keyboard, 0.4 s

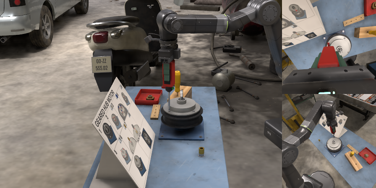R 88 537 1487, -1 100 0, 37 0 93, 42. Base. Camera 806, -2 38 92, 100 4 0

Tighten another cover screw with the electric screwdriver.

> f6 x10
